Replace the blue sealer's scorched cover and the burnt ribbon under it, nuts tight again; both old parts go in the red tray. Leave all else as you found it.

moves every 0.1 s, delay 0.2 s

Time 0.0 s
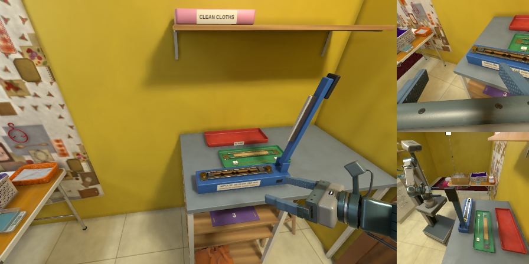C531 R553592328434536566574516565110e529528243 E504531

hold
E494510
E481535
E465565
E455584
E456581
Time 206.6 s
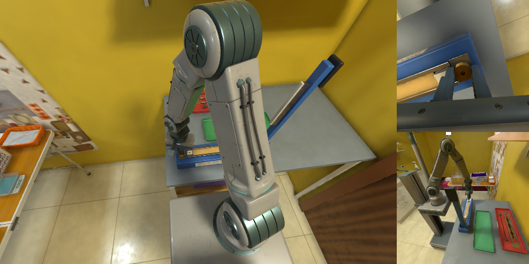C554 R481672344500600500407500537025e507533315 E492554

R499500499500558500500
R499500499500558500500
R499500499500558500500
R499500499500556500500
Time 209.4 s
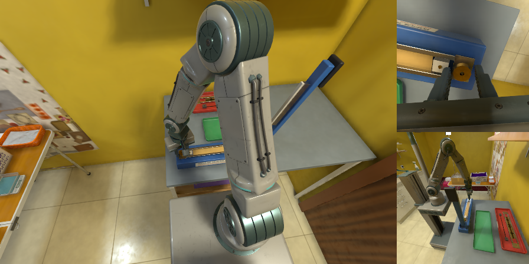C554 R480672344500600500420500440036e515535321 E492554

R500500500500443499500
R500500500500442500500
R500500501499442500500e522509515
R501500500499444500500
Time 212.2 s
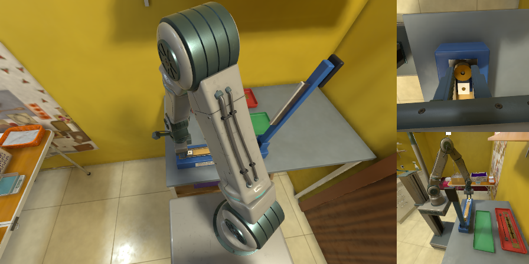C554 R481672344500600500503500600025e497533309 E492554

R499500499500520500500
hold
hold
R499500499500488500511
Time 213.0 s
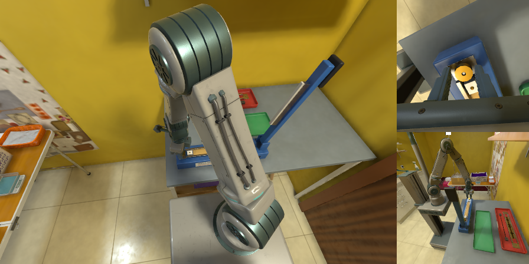C554 R481672344501600501499499600036e497533309 E492554

R500500501499449500500
R501500500500449500500
R501500499500449500500
R500500500500449500500
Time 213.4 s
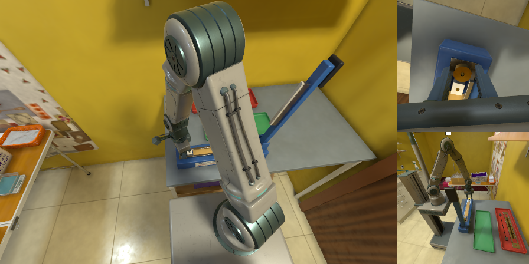C554 R481672344500600500440500580036e502533313 E492554

R500500501500449500500
R500500500500449500500
R500500499500449500500e517502511
R500500500499449500500
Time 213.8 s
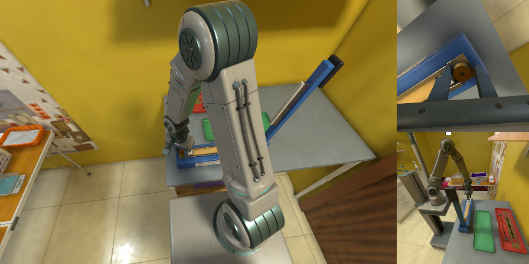C554 R481672344500600501401500511036e507533316 E492554

R501500501499451500500
R500500500500459500500
R500500499500471500475
R500500500500494500500
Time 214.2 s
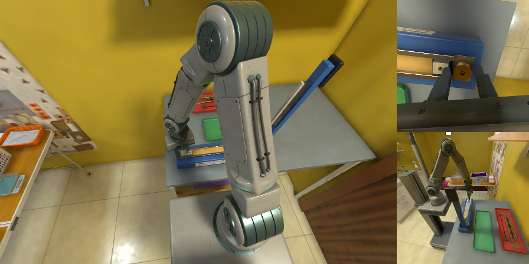C554 R480672344500600500411500455036e514534320 E492554

R500500501500517500500
R499500500500537500500
R499500499500548500500
R499500499500553500500
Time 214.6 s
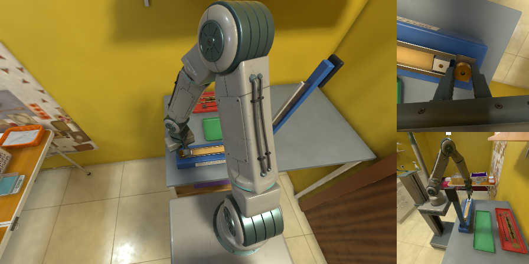C554 R481672344500600500405500468025e513534320 E492554

R499500499500554500500
R499500499500554500500
R499500499500554500500
R499500499500554500500
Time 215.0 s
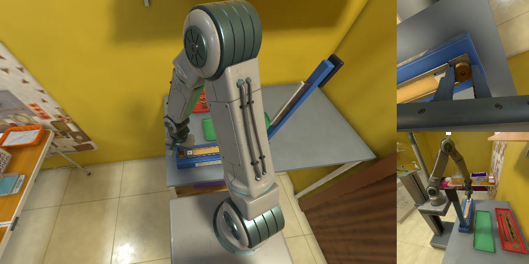C554 R481672344500600500409500541025e506533315 E492554

R499500499500554500500
R499500499500554500500
R499500499500553500500
R499500499500545500500e491500494
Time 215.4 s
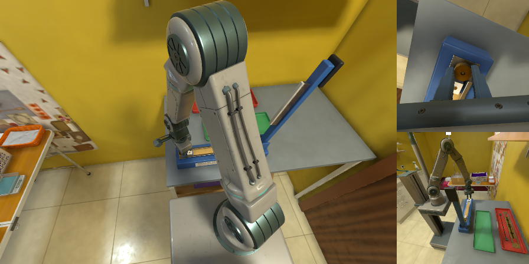C554 R481672344500600500461500592025e501533311 E492554

R499500499500534500500
R499500499500519500500
hold
R499500499500502500500
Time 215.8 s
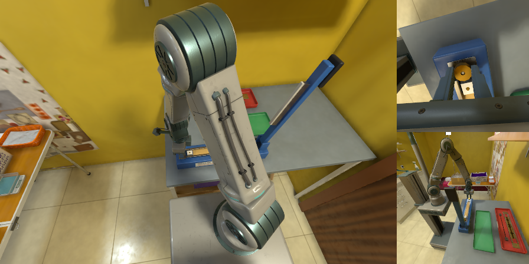C554 R481672344500600500509500600025e498534309 E492554

hold
hold
R499500499500490500511
R499500499500479500500
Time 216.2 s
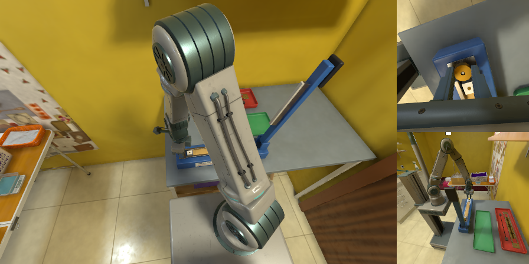C554 R481672344501600500511500599025e497534309 E492554

R499500500500467500500
R500499500500459500500
R500499500500455501500
R501500500500456500500
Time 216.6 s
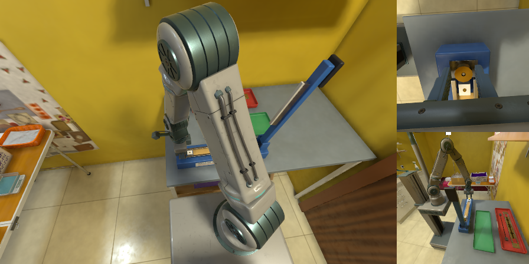C554 R480672344501600500470500595036e500533311 E492554

R501500501500463500500
R500500500500474500475
R500500500500494500500
R500500500500513500500
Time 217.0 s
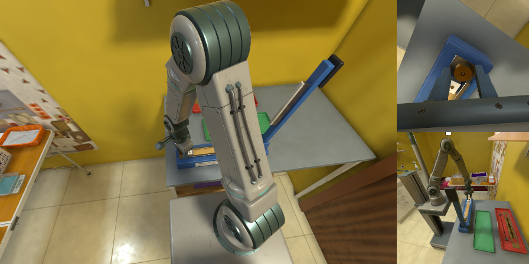C554 R481672344500600500426500567026e504533313 E492554

R500500500500529500500
R500500500500537500500
R500500500500534500500
R500500500500526500500
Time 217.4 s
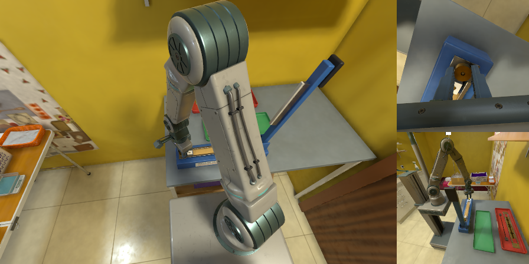C554 R481672344500600500457500590025e501533312 E492554

R500500500500515500500
hold
hold
R500500500500511500500
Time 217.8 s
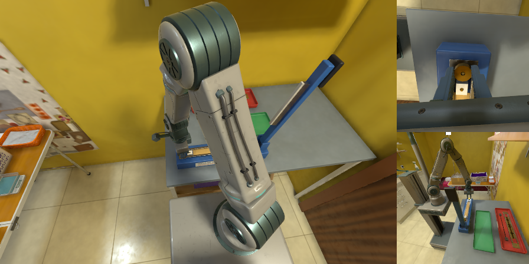C554 R481672344500600500474500597025e499533311 E492554

R500500500500522500500
R500500500500528500500e497500497
R500500499500526500500
R500500499500517500500
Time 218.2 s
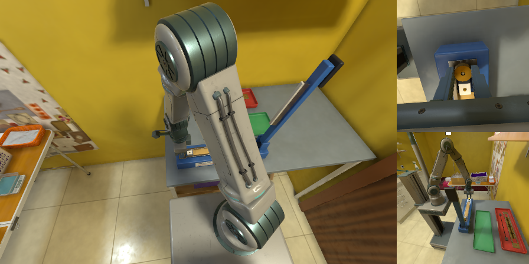C554 R481672344500600500504500600025e498533310 E492554

hold
hold
R500500499500490500511
R500500499500479500500
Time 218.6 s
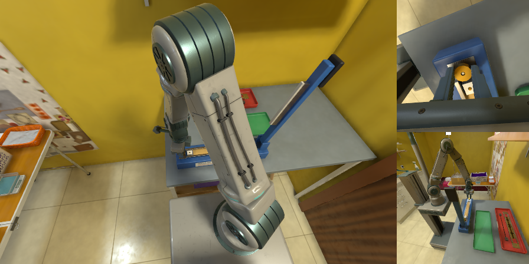C554 R481672344501600500514500599025e497533309 E492554

R500500500500467500500
R500500500500459500500
R500500500500455500500
R500500500500456500500
